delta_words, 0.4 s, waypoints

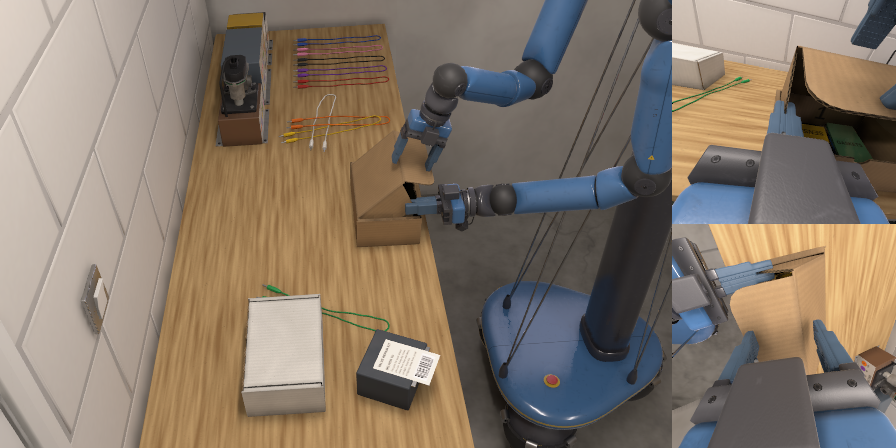R 134 997 1332, -34 94 -1, -94 -34 -3, 74. L 124 1081 1260, -100 2 -4, -4 0 100, 2. Base. Camera 2056, -3 67 74, 100 5 0

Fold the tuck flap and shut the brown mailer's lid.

R right 0 tipaway 0 close 1 L right 2 away 1 tipaway 0 open 22 B500500500
